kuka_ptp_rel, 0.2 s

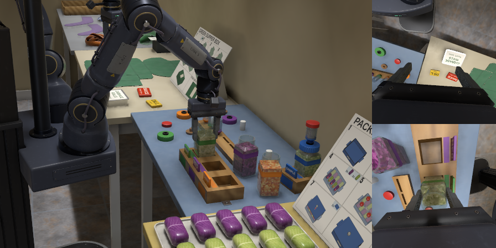R joints 30 19 20 111 -33 52 -66, 399 -319 101, 0 0 -100, -97 24 0, 58. L joints -21 -6 -10 107 -21 84 14, 328 256 286, 0 0 -100, 0 100 0, 110. Torso joints 501. Base. Camera -404 -1517 742, 48 79 -39, 86 -51 3

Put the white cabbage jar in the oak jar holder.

R: PTP_REL {A1 0.11, A2 0.56, A3 -0.29, A4 0.24, A5 -0.48, A6 -0.79, A7 0.22}
R: GRIP(47.2)
